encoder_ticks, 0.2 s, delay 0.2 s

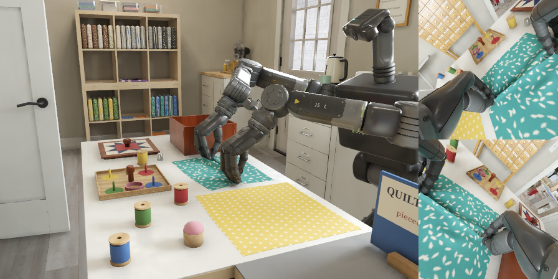R joints 128 40 -113 95 73 -62 67, 644 -196 14, 0 0 -100, 100 -9 0, 0, tips 16 38 123, 21 49 125, 7 47 124, -12 47 121, -28 49 109. L joints 109 14 -86 73 66 -70 48, 676 -12 15, -1 0 -100, -97 26 0, 0, tips 14 -38 125, 22 -49 125, 5 -48 125, -12 -47 122, -28 -49 109. Torso joints 118. Base. Camera 1148 654 328, -49 -83 -25, -86 51 0
3509,2506,765,3134,2873,1338,2808,0,16,38,123,21,49,125,7,47,124,-12,47,121,-28,49,109,3294,2202,1071,2876,2795,1255,2595,0,14,-38,125,22,-49,125,5,-48,125,-12,-47,122,-28,-49,109,118,0,0,2048

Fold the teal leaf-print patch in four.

3571,2510,761,3149,2923,1308,2790,0,20,73,105,18,26,114,5,37,119,-13,47,121,-28,50,109,3332,2211,1089,2898,2817,1216,2595,0,20,-80,101,18,-26,113,5,-37,119,-12,-47,122,-28,-50,109,114,0,0,2048
